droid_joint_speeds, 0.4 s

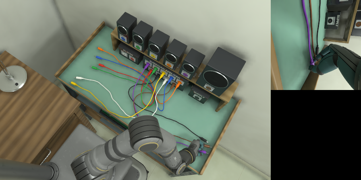R joints 27 43 -25 124 -33 -51 -28, 393 -333 12, 21 -66 -72, 96 26 5, 3, tips 12 27 104, 14 48 105, 5 37 59. Torso joints 589. Base. Camera 111 -148 1062, 32 21 -92, 56 -83 0

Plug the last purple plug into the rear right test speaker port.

[0.00, -0.52, -0.09, 0.21, -0.84, 0.04, 0.20, 1.00, -0.002, -0.003, 0.001, 0.000, 0.000, 0.000, 0.000, 0.000, -0.006, 0.000, 0.000, 0.000, 0.000]
